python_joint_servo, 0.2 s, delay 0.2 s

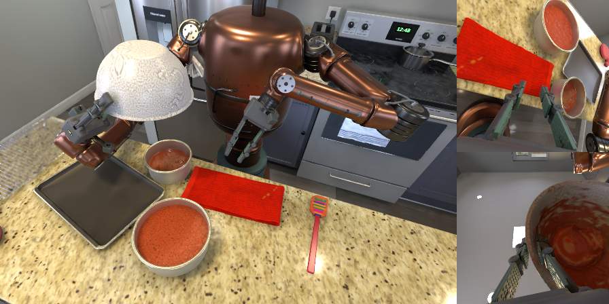R joints 37 31 -10 74 -11 73 76, 617 -219 381, -1 71 70, -96 19 -20, 18. L joints 67 59 -50 133 -112 78 93, 447 54 136, 43 -36 -83, 2 -91 41, 37. Torso joints 424. Camera 1029 175 712, -70 -18 -70, -28 96 4
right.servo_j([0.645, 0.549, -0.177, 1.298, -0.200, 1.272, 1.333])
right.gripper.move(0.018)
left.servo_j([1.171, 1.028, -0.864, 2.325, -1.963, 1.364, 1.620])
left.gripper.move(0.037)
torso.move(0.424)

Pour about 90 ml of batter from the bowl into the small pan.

right.servo_j([0.641, 0.455, -0.058, 1.318, -0.204, 1.243, 1.098])
right.gripper.move(0.000)
